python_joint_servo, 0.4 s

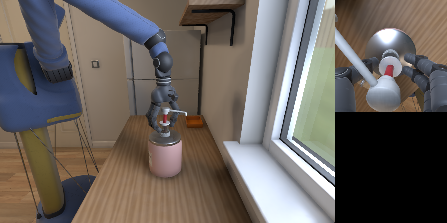R joints 9 131 -38 111 -52 29 -78, 416 -801 222, 0 0 -100, -100 -3 0, 51, tips 0 -38 177, 15 36 178, -15 36 178. Torso joints 626. Base. Camera 55 -1435 548, 48 81 -34, 86 -52 -1
arm.servo_j([0.164, 2.290, -0.662, 1.938, -0.904, 0.507, -1.358])
arm.gripper.move(0.051)
arm.move_thumb(0.000, -0.038, 0.177)
arm.move_index(0.015, 0.036, 0.178)
arm.move_middle(-0.015, 0.036, 0.178)
torso.move(0.626)
base.move(0.000, 0.000, 0.000)

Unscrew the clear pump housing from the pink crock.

arm.servo_j([0.235, 2.215, -0.625, 1.924, -1.047, 0.472, -0.581])
arm.move_middle(-0.015, 0.035, 0.178)
